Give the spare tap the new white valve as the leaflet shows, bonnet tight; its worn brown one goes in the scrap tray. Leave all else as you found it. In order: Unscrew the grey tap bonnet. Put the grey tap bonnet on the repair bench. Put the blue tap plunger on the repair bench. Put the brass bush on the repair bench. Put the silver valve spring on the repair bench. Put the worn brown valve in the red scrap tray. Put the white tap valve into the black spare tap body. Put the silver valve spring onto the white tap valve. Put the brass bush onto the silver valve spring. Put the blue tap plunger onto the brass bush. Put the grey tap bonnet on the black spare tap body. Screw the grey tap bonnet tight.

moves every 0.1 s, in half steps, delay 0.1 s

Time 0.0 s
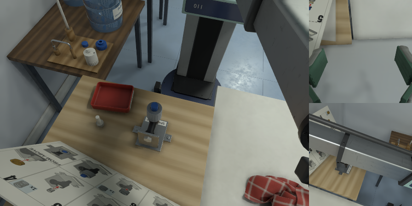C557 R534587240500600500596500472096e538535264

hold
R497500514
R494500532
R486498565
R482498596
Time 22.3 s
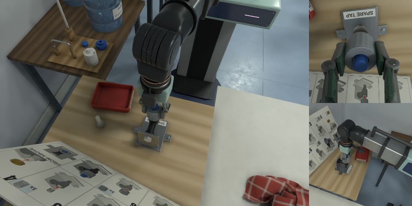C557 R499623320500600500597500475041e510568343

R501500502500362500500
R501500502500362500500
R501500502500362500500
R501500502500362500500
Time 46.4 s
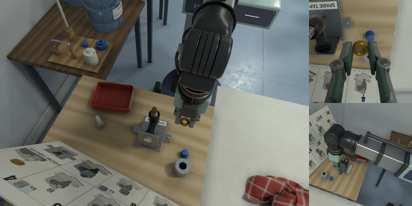C557 R519617310500600500596500471023e526563334

R525616487
R513602494
R503580498
R500556500500500500500
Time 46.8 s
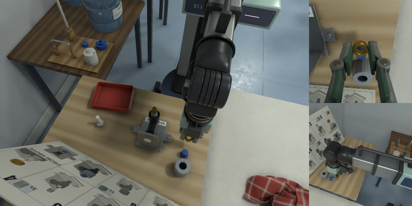C557 R524638307500600500596500471023e531579331

R500540500
R500524500
hold
hold
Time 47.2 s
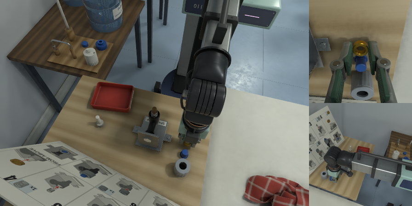C557 R524645307500600500596500471023e531586331

hold
R500504500
R500508500
R500508500
R500506500
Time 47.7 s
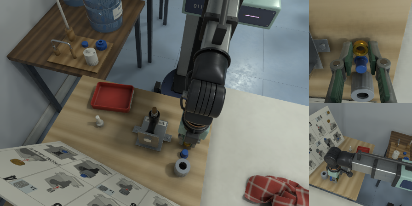C557 R524646307500600500596500471023e531587331

R500508500
R500514500
hold
hold
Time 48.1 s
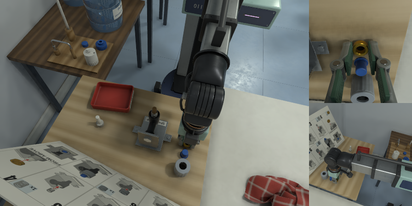C557 R524647307500600500596500471023e531588331

hold
hold
R500500500500500500515
hold
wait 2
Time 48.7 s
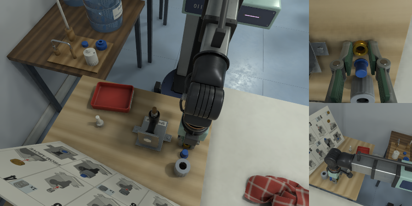C557 R524648307500600500596500471028e531589331

hold
hold
R500496500
R500486500
R498460501
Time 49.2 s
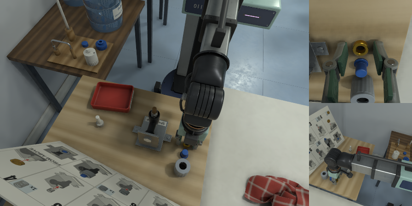C557 R524648307500600500596500471038e531589331

R497426502
R490396506
R481378512
R463376520
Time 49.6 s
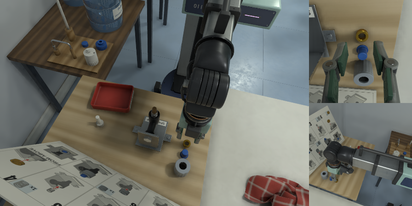C557 R523635308500600500596500471038e531580332

R445384529
R424406540500500500497
R406432549
R402466551
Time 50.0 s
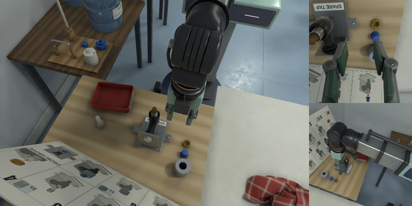C557 R515617312500600499596500471038e523563336

R416500542503500501497
R441528529
R469544514
R490548506
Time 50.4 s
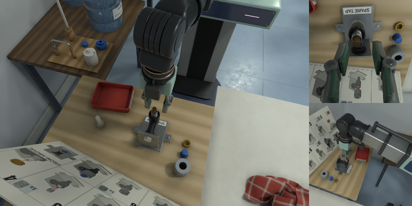C557 R500616320500600500596500472035e511561342

R498546501
R500538500498500501500
hold
hold
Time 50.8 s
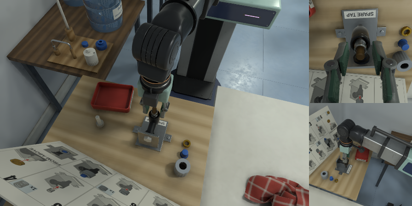C557 R499623320500600500596500472035e510567342

hold
hold
R500500500500500500482
hold
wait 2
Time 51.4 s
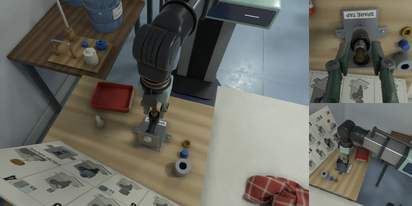C557 R499624320500600500596500472032e510568343

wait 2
R500494500
R500480500
R500466500
R500454500
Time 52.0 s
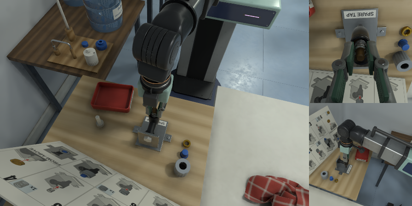C557 R499622320500600500596500472019e510567343

R500448500
R500446500
R511450498
R527458495
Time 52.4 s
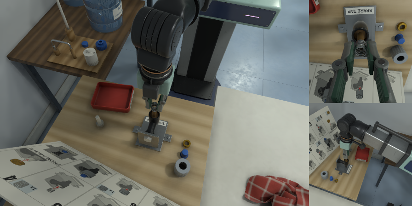C557 R499614320500600500596500472019e510560343

R547470492
R558486490
R562502490
R564512489
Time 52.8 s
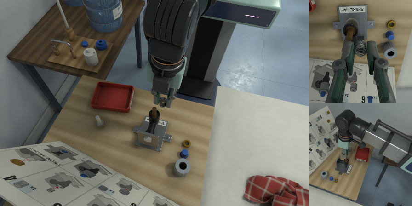C557 R506608319500600500596500472019e516555342

R564522489
R564532489
R562554490
R560580491
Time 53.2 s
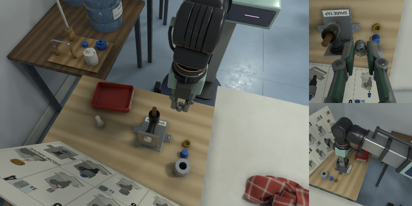C557 R515610317500600500596500472019e525558341

R550602493
R535616495
R520610497
R508590498
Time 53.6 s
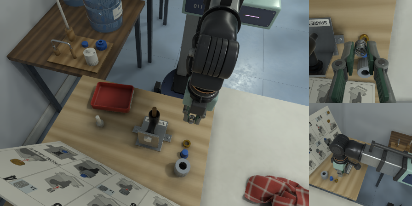C557 R526627316500600500596500471019e533571340

R502566499
R500548500
R500532500
R500516500
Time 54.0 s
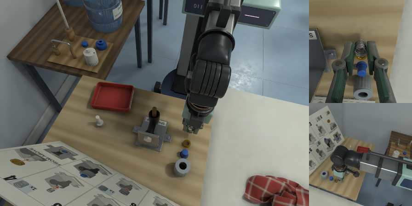C557 R527641316500600500596500472019e534583340

hold
hold
hold
R500504500
R500508500
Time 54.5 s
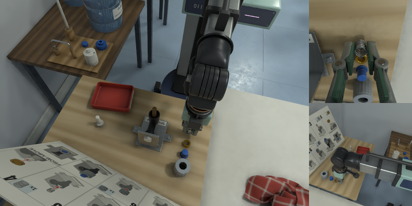C557 R527643315500600500596500472019e534584340

R500508500
R500506500
R500510500
R500514500
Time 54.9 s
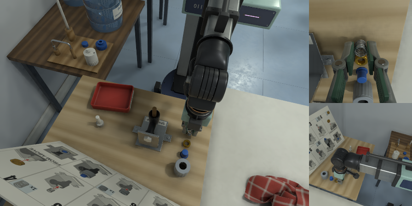C557 R527645316500600500596500472019e534585340

R500512500
hold
hold
hold
R500500500500500500515
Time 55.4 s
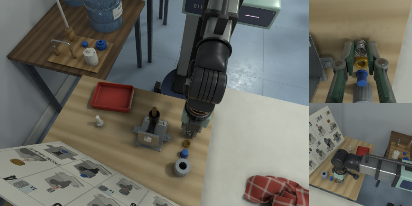C557 R527646316500600500596500472019e534587340

hold
hold
hold
R500498500
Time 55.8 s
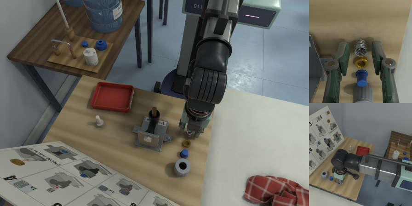C557 R527646316500600500596500472034e534587340

R500486500
R500468500
R496436500
R491408501
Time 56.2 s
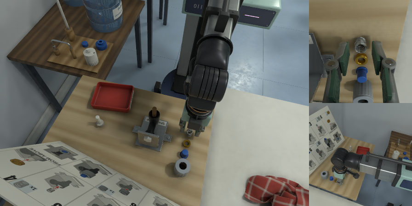C557 R527643316500600500596500472034e534585340

R480388503
R468384505502500499497
R445390510
R424406514
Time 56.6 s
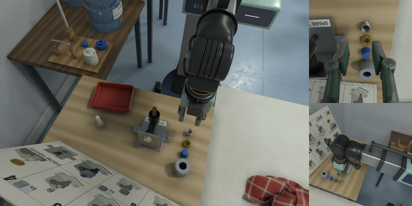C557 R523624316500600500596500472034e531571340

R403430518
R394458518
R403492515
R425518511
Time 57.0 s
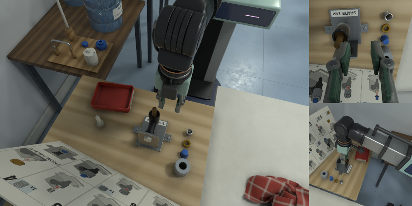C557 R507613319501600500596499471031e518559341

R456536506
R480540503
R494540501
R498534501
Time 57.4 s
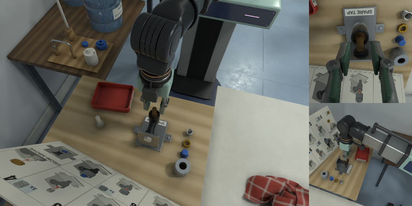C557 R499618320501600500596500472031e510563342

R500524500
hold
hold
hold
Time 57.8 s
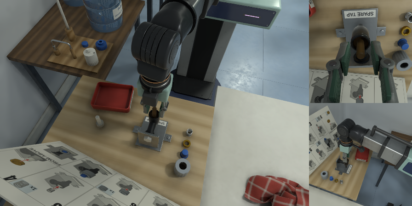C557 R499622320500600500596500472031e510567342

R500500500498500501479
hold
hold
hold
hold
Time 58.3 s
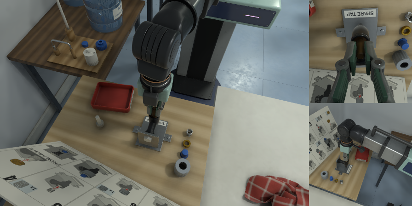C557 R499622320500600500596500472011e510567343

hold
R500498500
R500484500
R500470500
R500454500
R498448504
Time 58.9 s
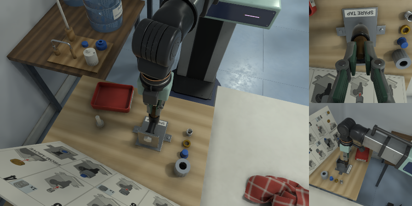C557 R499620320500600500596500472011e510565343

R482450516
R464456529
R446472542
R441486548
